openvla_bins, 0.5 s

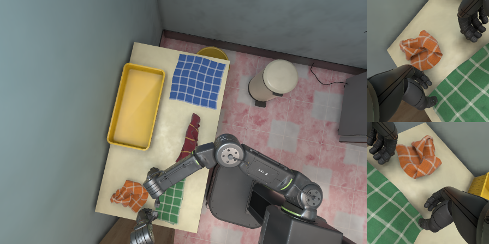R -101 261 936, 49 16 86, -85 -12 51, 26, tips 12 20 104, 17 58 105, 3 59 105, -10 59 102, -23 61 91. L -137 418 924, 48 20 85, 83 20 -52, 26, tips 13 -20 104, 18 -59 106, 4 -58 105, -11 -59 102, -23 -61 91. Base. Camera 995, 0 -8 -100

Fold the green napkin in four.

123 125 105 131 107 130 82 128 128 128 128 128 128 128 128 128 128 128 128 128 128 128 123 124 106 133 107 130 83 128 128 128 128 128 128 128 128 128 128 128 128 128 128 128 128 128 128
